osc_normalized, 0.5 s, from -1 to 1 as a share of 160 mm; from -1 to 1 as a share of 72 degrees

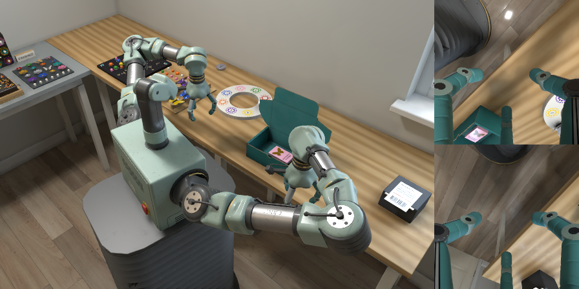R 331 -281 160, 0 0 -100, 96 30 0, 79, tips 0 -48 147, 41 24 147, -41 23 146. L 330 278 160, 0 1 -100, 7 100 1, 73, tips 0 45 147, 39 -22 146, -38 -22 146. Base. Camera -264 -758 1032, 41 63 -66, 82 -56 -3

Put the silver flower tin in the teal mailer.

[-0.001, 0.002, 0.001, 0.000, 0.000, 0.000, -0.11, 0.000, 0.000, 0.000, 0.000, 0.000, 0.000, 0.000, 0.000, 0.000, -0.001, 0.002, 0.000, 0.000, 0.000, 0.000, -0.03, 0.000, 0.000, 0.000, 0.000, 0.000, 0.000, 0.000, 0.000, 0.000, -0.207, 0.884, -0.250]
